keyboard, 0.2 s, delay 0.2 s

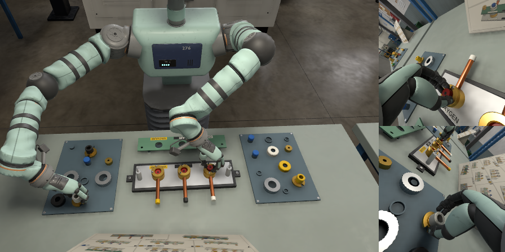R -320 730 350, 0 100 0, 97 0 -24, 31, tips 13 18 105, 20 61 105, 5 62 105. L 83 714 450, 0 100 0, -95 0 31, 13, tips 12 -26 105, 20 -51 105, 6 -53 105. Base. Camera 771, 2 75 66, 100 -2 0

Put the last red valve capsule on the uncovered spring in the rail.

R> x13 thumb 0 2 0 index 0 -4 0 middle 0 -1 0 L> z10 thumb 0 6 0 index 1 -5 0 middle 0 -5 0
